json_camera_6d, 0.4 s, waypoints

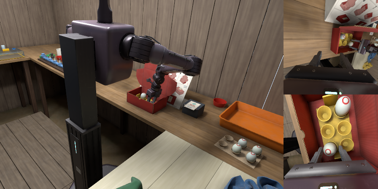R 67 60 1367, -22 81 54, 73 -23 64, 53. L -147 -182 1491, 33 94 9, 69 -17 -70, 60. Base. Camera 698, 6 -90 -44
{"right": {"position": [0.067, 0.060, 1.367], "rotation": [-0.646, -0.538, 0.542, 0.731, -0.228, 0.644], "gripper": 0.053}, "left": {"position": [-0.147, -0.182, 1.491], "rotation": [0.647, -0.296, 0.703, 0.689, -0.169, -0.705], "gripper": 0.060}, "base": [0.000, 0.000, 0.000]}

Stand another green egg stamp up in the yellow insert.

{"right": {"position": [0.105, 0.005, 1.301], "rotation": [-0.646, -0.539, 0.541, 0.730, -0.230, 0.643], "gripper": 0.053}, "left": {"position": [-0.147, -0.182, 1.491], "rotation": [0.647, -0.296, 0.703, 0.689, -0.169, -0.705], "gripper": 0.060}, "base": [0.000, 0.000, 0.000]}
